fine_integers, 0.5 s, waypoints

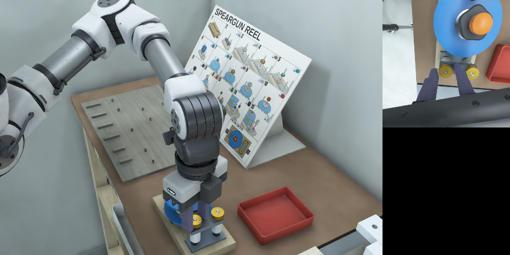R 497 -267 956, 0 0 -100, 99 12 0, 31. Base. Camera 191 -638 1503, 51 64 -58, 78 -62 0
49747,-26711,95596,-20813,-23480,12,3093,0,0,0

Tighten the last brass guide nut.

49675,-26729,95584,-4479,-31061,45,3093,2,0,-1
